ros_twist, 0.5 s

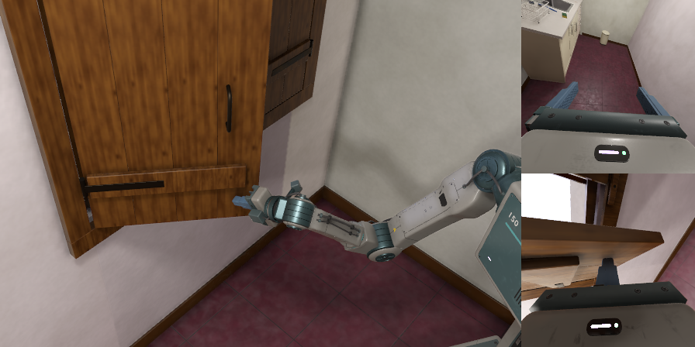R 664 -471 930, 55 -71 -43, -44 19 -88, 0. L 414 611 1388, 84 32 -43, 44 -87 21, 110. Camera 954 559 2143, -22 -66 -72, -96 27 5

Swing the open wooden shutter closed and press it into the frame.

right_twist: {linear: {x: 0.009, y: -0.190, z: -0.002}, angular: {x: -0.13, y: -0.11, z: -0.07}}
right_gripper: {position: 0.000}
left_twist: {linear: {x: 0.001, y: -0.001, z: 0.000}, angular: {x: 0.00, y: 0.00, z: 0.00}}
left_gripper: {position: 0.110}
